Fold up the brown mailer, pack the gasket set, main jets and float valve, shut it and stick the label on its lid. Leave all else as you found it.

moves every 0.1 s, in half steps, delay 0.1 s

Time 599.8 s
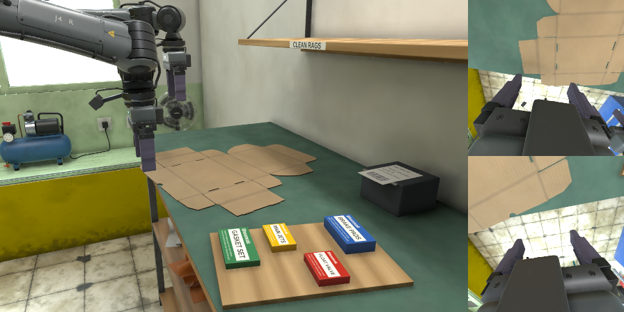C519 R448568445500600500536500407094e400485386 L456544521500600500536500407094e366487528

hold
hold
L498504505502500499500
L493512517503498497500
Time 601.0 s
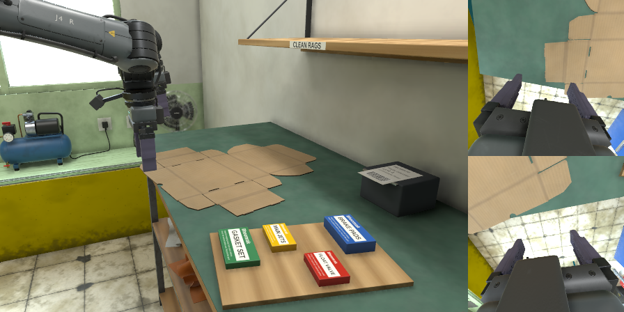C519 R448568445500600500536500407094e400484386 L438560541511599509537504407094e349489547

L396534535490502508500e446484558
L401524531491500512500e454482550
L411516525492500513500e466484540
L432510518493500511500e476488528
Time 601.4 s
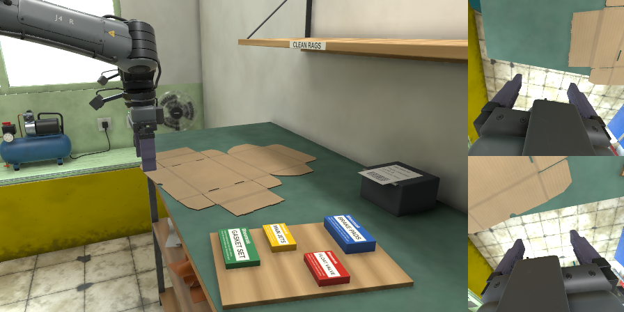C519 R448568445500600500536500407094e400484386 L413567549503600502536501407094e335485562

L457506511496500508500e485494516
L484502504e496498506
L498500501
hold
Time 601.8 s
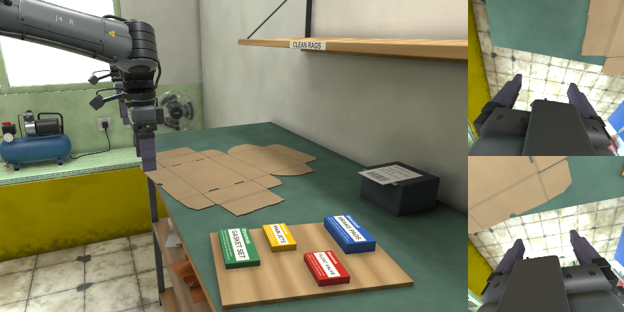C519 R449568445500600500536500407094e400485386 L408568550500600500536500407094e333484565

hold
B501499501
B507494504
B516485510
B525476516
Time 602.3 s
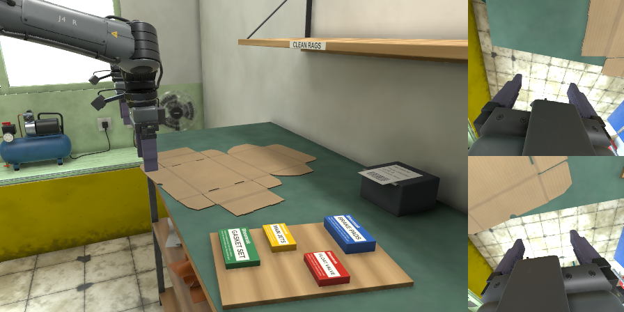C519 R450568445500600500537500407094e402485385 L409568550500600500537500407094e334484564

B532469521
B538464525
B543461528
B546459530
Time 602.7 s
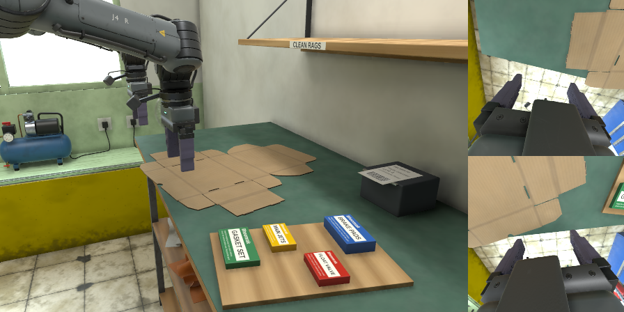C519 R475568444500600500544500410094e432485381 L425568546500600500544500410094e349484553

B547458530
B545459529
B542462527
B536466524
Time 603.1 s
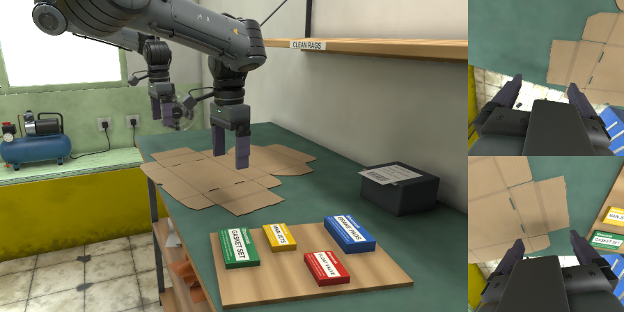C519 R502568446500600500552500415094e465485379 L444568543500600500552500414094e367484543

B529472519
B522480514
B513489508
hold
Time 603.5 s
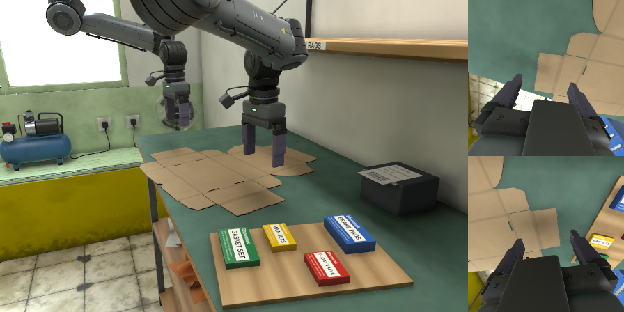C519 R517567448500600500556500417094e482485380 L453567542500600500556500417094e377484539

hold
hold
hold
hold
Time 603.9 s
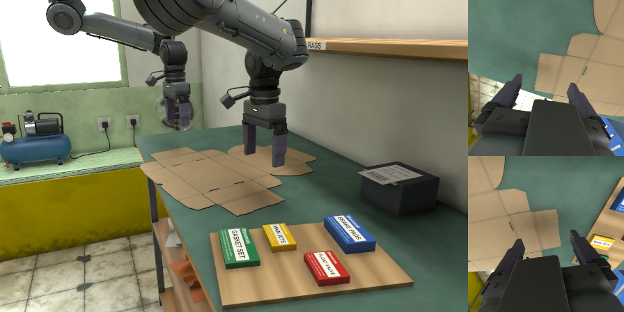C519 R515568448500600500556500417094e482485380 L453568542500600500556500417094e376484539

hold
R510512511500500500460 L516512503500500500460
R521524522500500500460 L534524505500500500460
R525528529500500500460 L541528507500500500460
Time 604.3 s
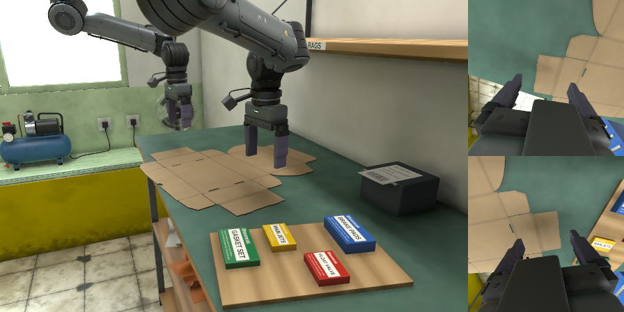C519 R517570450500600500556500417094e483485380 L455569542500600500556500417094e378484539

R525528527 L538528505
R522528526500502500460 L538528505500500500460
R525528527500502500460 L538526505500500500460
R525528527500500500460 L538526505499500498460
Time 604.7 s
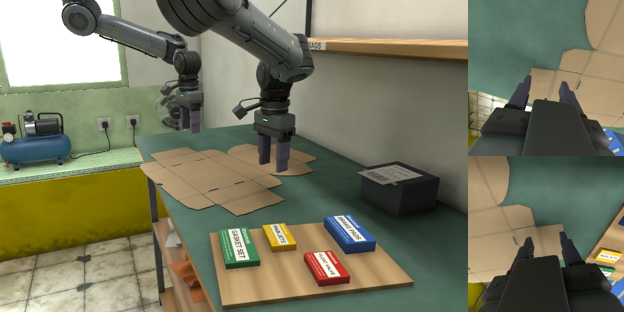C519 R522576456500600500555500417046e487485387 L464576544499600500556500417051e387485540

R524528525502500499460 L536528506499500498460
R519532523 L534532505500500500470
R515536518 L529536502
R510540511 L518542502
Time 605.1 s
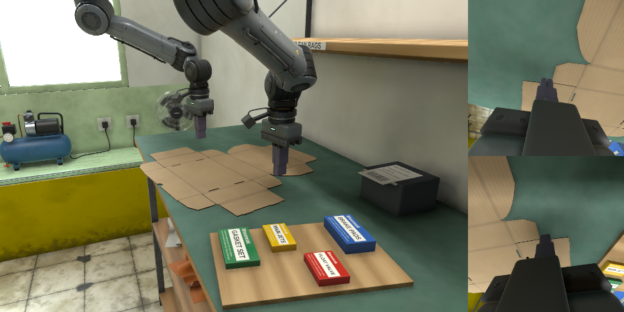C519 R527584462500600500555500417000e492484397 L472584545500600500555500417000e399484540

R504542505 L505544502
R498534501 L500534500
R499524498 L500524500
R502516499 L500516500
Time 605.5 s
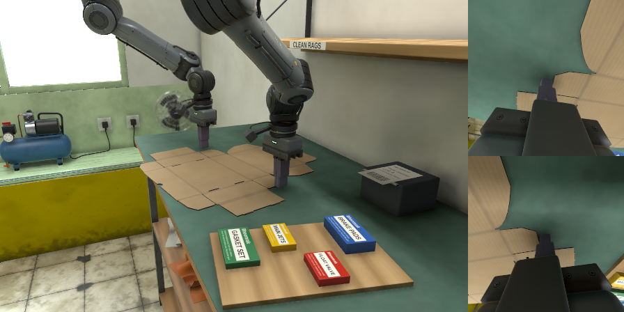C519 R528592462500600500555500417000e494484401 L473591545500600500556500417000e404484539

R501512502 L500512500
R498508501 L500508500
hold
L499504498
hold
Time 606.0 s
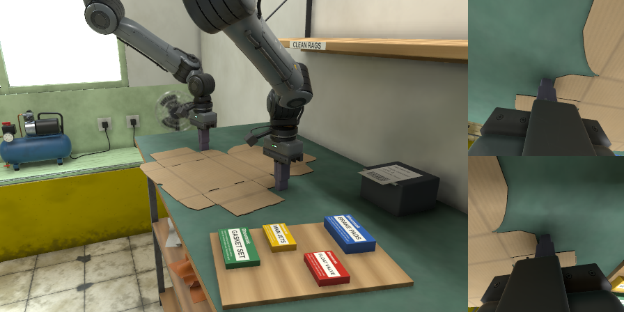C519 R528593462500600500555500417000e494484402 L473593545500600500556500417000e404484539

R498502501500500500500 L501504497
R494502506 L504502492
R490502512 L508502487
R488500515 L509500484
R493500509 L508500487
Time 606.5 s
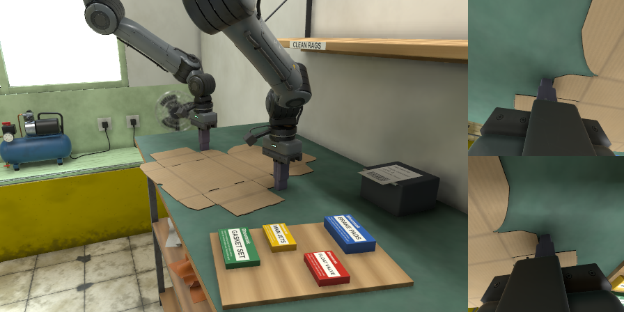C519 R527593464500600500555500417000e493485403 L474593544500600500556500417000e405484538

R496492506 L505492490
R495484508 L507484489
R491476512 L508476487
R488472513 L507470485
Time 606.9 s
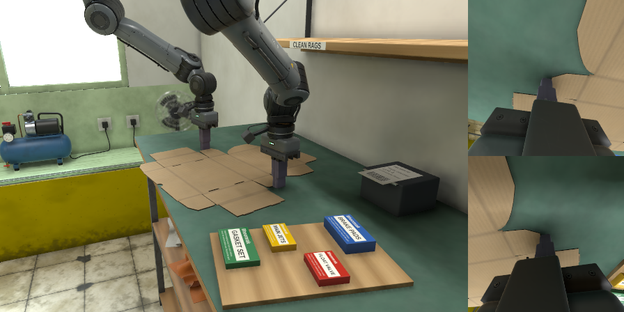C519 R527591464500600499555499416000e493485402 L474591544499600501556501417000e403484538

R474476505 L495476474
R460484495 L479484465
R448490487 L466490459
R449492489 L467492461
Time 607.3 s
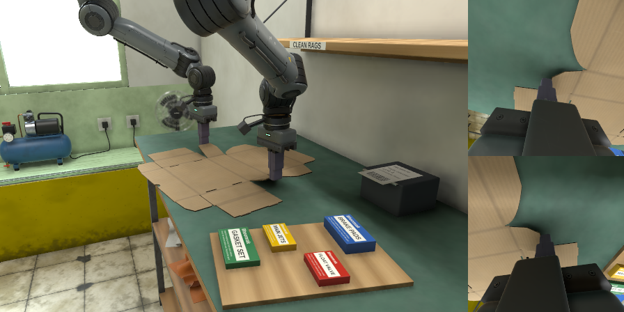C519 R523586464501600499555499416000e490485398 L472586541499600501556502417000e399485538

R464492496 L480494469e477502500
Re500500494 L495496481
R495512498 L497508497
R504526488 L490526508
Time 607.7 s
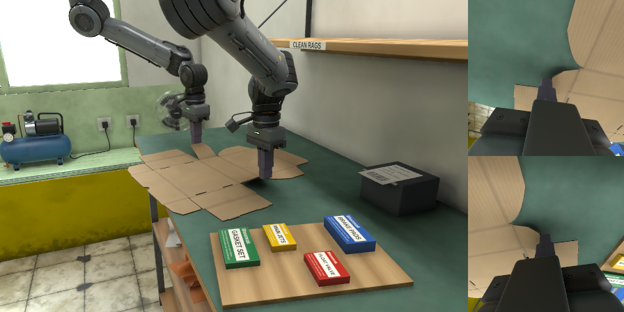C519 R518584461501600499555499417000e488486393 L467584537499600501556501417000e393486538

R505538485 L487540511
R506542487 L491542510
R502526499 L501526502
R497504510 L508504493
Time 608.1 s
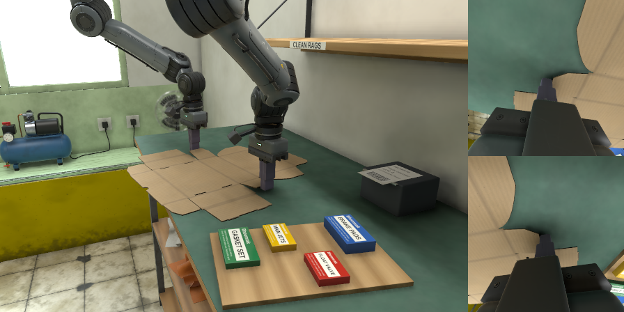C519 R519592458500600500555500417000e489486394 L465592539500600500556500417000e395485538

R493486511 L507486489
R490474512 L508474487
R485468518508500504500 L510466480494500494500
R484466525514500510500 L515464476486500490500
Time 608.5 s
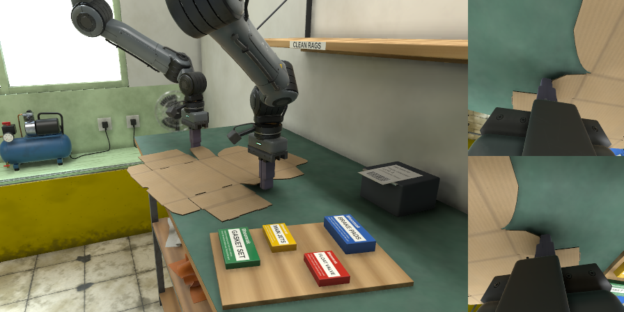C519 R518589460500600500555500417000e488486393 L467589537500600500555500417000e393486538

R479466531520500514500 L518468468481500488500
R475470537524500515500 L523470462476500485500
R471478542527500516500 L527476456472500482500
R473484542527500516500 L526484459472500482500
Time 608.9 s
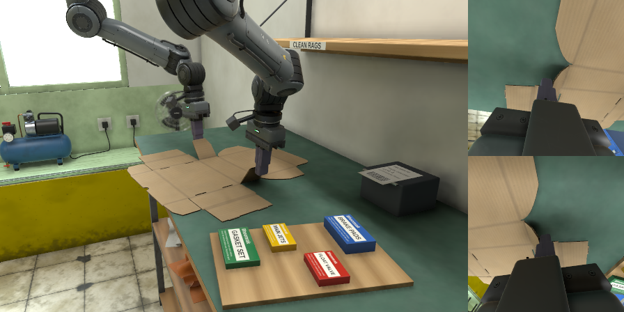C519 R514582467490598515554518418000e485487392 L471582530510598485555482418000e391487536

R474492541528500518500 L526494459474500482500
R474502539526500518500 L526502461475500484500
R477512536522500515500 L524512461478500487500
R479520535517500511500 L522520467481500490500
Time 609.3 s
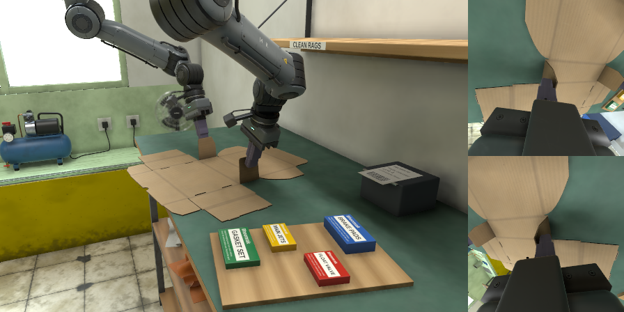C519 R507581475477591534551541424000e484487395 L477581522522591466551460424000e393487533

R481526530511500507500 L519526470487500492500
R484530525508500505500 L515530476492500495500
R488528515 L509528484497500497500
R493524509 L507524489
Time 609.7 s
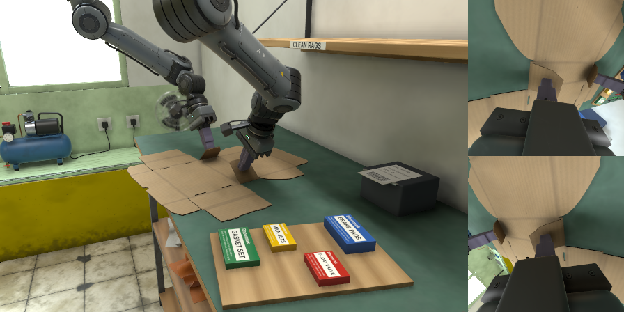C519 R504587482472587541548550428000e484488401 L481587516527587458548450428000e399488531

R496518506500500500500 L504518494
R497512503 L502512495
R499506503 L501506497
R500498500 L500498500
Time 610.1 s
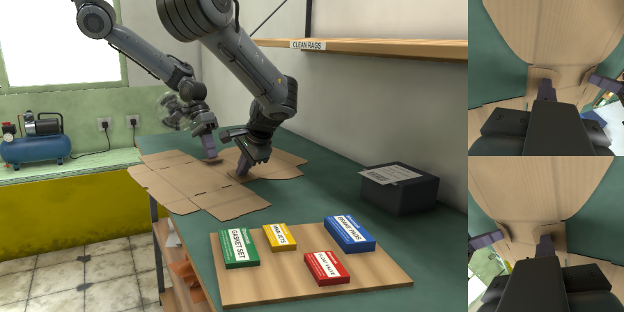C519 R503590483472587541548550428000e485488404 L482590514527587459548450428000e401488530

R504478492497500497500 L495478508503500501500
R512460481494500494500 L486460520506500504500
R528460454487500492500 L469462545514500510500
R541472432479500488500 L458472566522500513500
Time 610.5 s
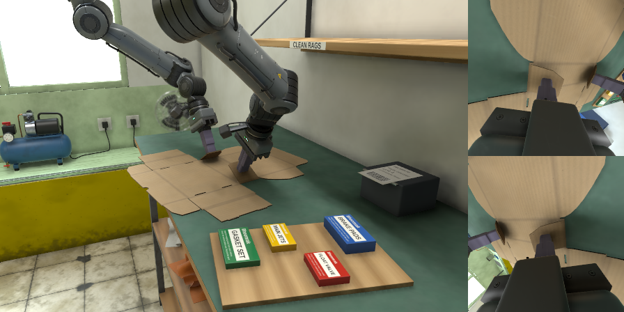C519 R505584480475589538549546426000e484488397 L479584518525589462549454426000e394488533

R543484425476500485500 L450484567524500515500
R531492425475500484500 L444492558525500516500e463490528
R511498418478500485500 L428498543521500516500
R493502409481500488500 L416500532517500513500
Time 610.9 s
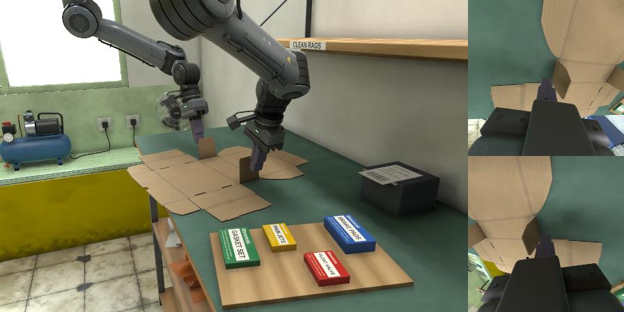C519 R513581463486597522554526420000e484486386 L468581531514597479553474419000e385485538

R484504404483500489500 L407504525517500511500
R485504405484500491500e488478432 L408504527516500509500
R488502407484500491500 L410502528516500509500
R490504412484500491500 L414504527517500511500
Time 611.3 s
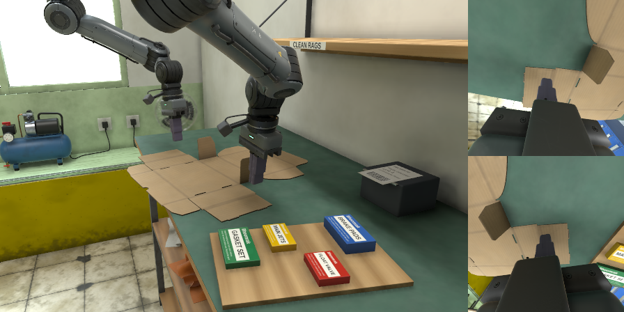C519 R510581442494599509555511417000e481481371 L447581537506599491555489417000e369482541

R489520429487500492500 L430520519512500509500
R493532451491500493500 L452534513508500505500
R496528472 L474528511
R499514485497500499500 L487514505503500501500
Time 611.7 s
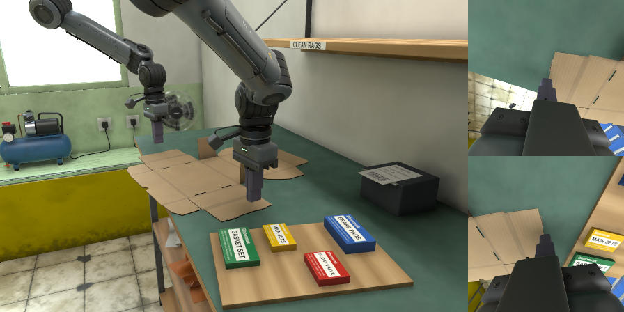C519 R509586428500600501555501417000e480479365 L434586541500600499555499417000e364479542

R501506496
hold
hold
hold
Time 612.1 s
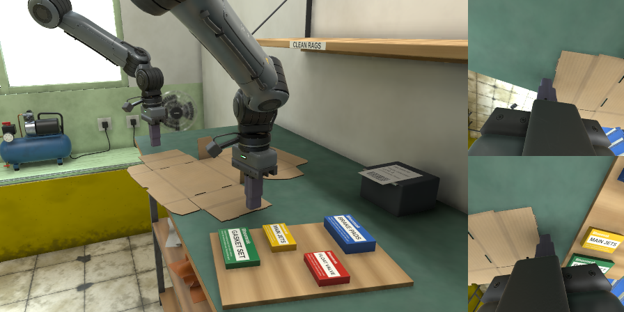C519 R508587427500600500555500417000e480479365 L433587541500600500555500417000e363479542

hold
R499518498 L502518499
R499532496 L503534497
R499528496 L501528497
R500516500 L500516500
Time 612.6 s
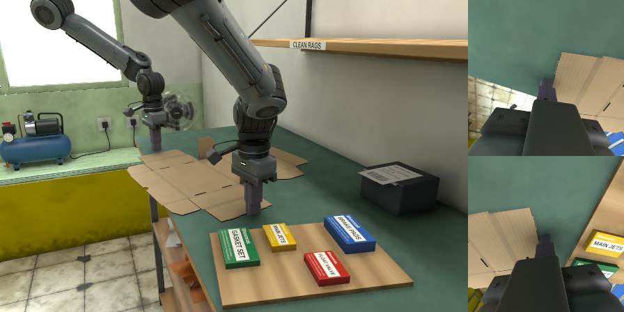C519 R508592427500600500555500417000e480480367 L433592541500600500556500417000e366480541

R496506508 L504506494
R493500511 L509502488
R493502511 L508502487
R495500508 L505498492
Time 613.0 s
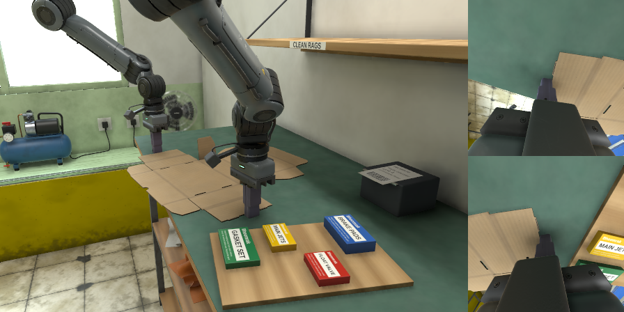C519 R507593428500600499555500417000e480480368 L434593539500600500555500417000e367481540

R495494508 L505492492
R493484509 L505484492
R491474512 L509476488
R490468514503500501500 L510470486
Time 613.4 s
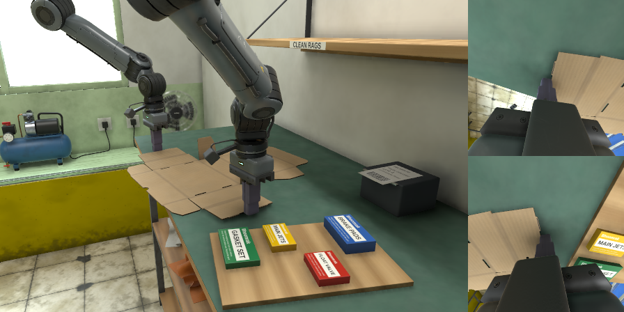C519 R507590429501600499555498417000e479480367 L435590539499600501556501417000e366481540

R488466519 L512466481
R487466522 L513466476497502499500
R484470525 L514468474
R482472528 L518472472
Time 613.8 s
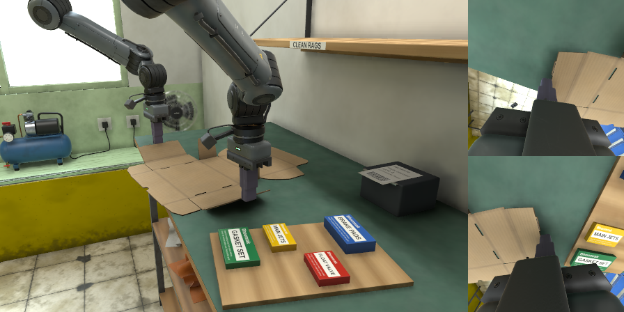C519 R506582431501600498555498416000e477480365 L436582536499600501555502417000e364480539

R480478528 L517478471
R482484528 L517484471e504504494
R487492522 L512492479
R493502511 L505502490
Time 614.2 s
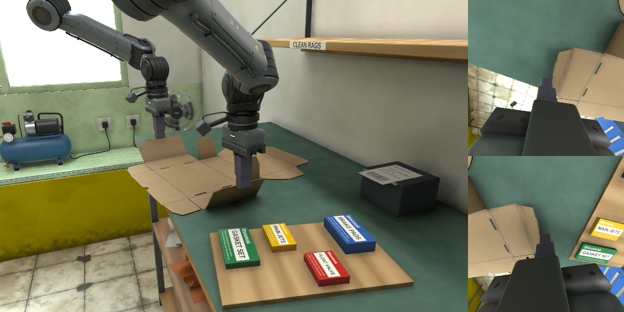C519 R503578435500600499555499416000e475480366 L439578532499600501555501417000e364481538

R505518492 L493520509
R516534473 L482536526
R523542462 L477544532
R516542462 L472542529
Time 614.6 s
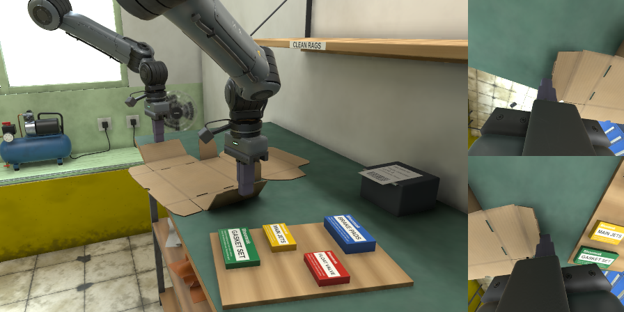C519 R506584431500600499555500417000e478480365 L436584537500600500555500416000e364480540

R480518456e501480468 L449518506
R444492444 L425492474
R417482447 L418482444
R412480468 L433480433
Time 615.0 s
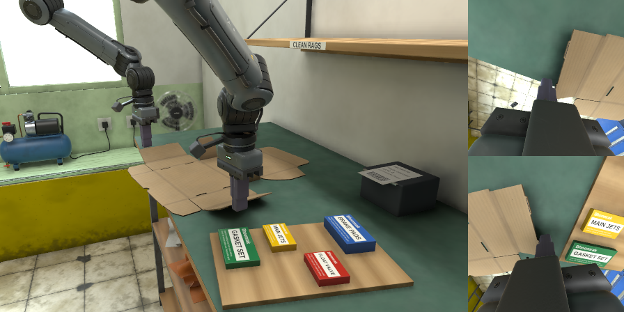C519 R498585421500600500555500417000e477476359 L424585534500600500555500416000e358477541

R420482508 L471482425
R429490538 L505490420
R447510549 L522510431
R466528540 L521528452e528524484
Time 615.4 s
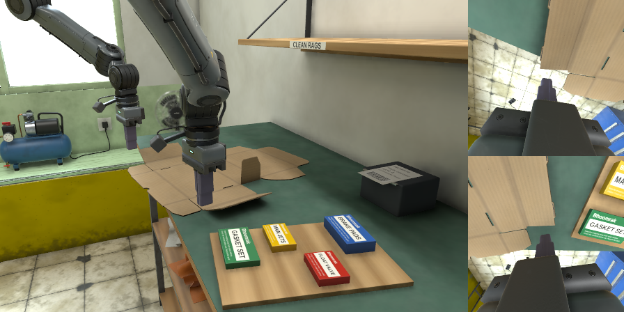C519 R480584425500600500555500417000e470474355 L420583516500600500555500416000e351476536

R480526526 L516526473e524518491
R490514514 L510514486e513508495
hold
hold
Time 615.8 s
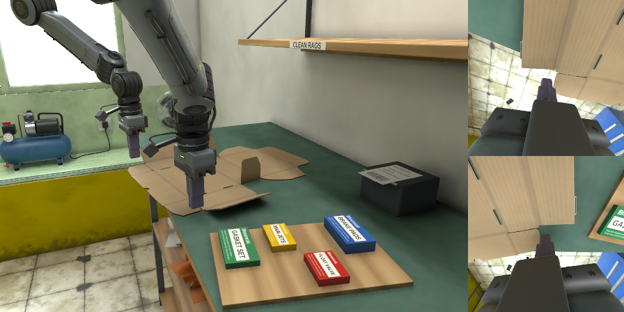C519 R477587429500600500555500417000e469477358 L423587512500600500555500416000e355478535

hold
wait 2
R503518497 L503518497
R504532494 L505534496
R503528497 L505528496
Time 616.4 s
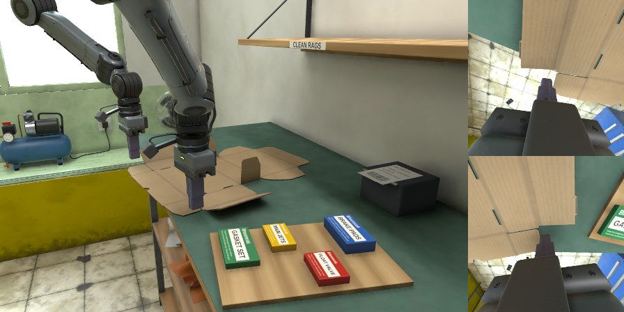C519 R478590428500600500555500416000e469478360 L423590511500600500555500416000e357480534

R498516501 L501514497
R494506506 L504506492
R493500511 L509502488
R493500511 L507500489
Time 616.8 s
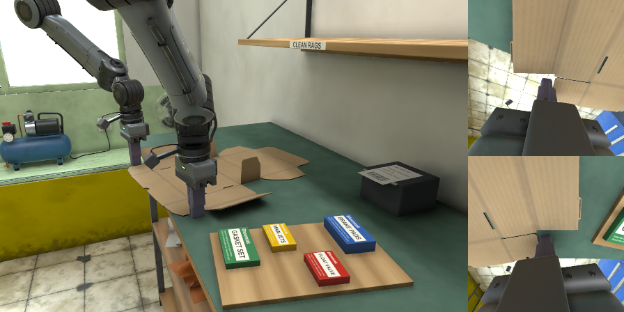C519 R477593429500600500555500417000e469479361 L424593510500600500555500416000e359481533

R495500510 L504498494
R495492510 L504492492
R493484511 L505482492
R491476512 L508474487
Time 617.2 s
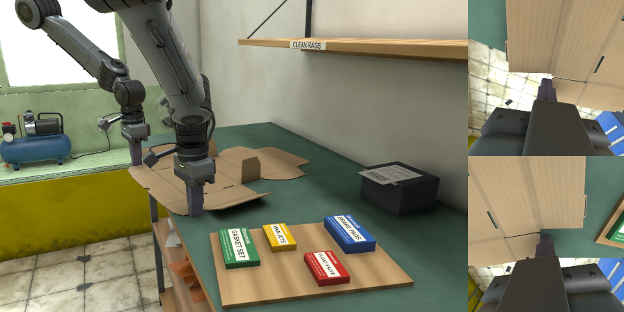C519 R477592430501600499555499416000e469479361 L425592509499600501555501417000e358481533

R490470514 L509470484
R488468519 L510468481
R488472519 L510472481
R496494506 L502494495
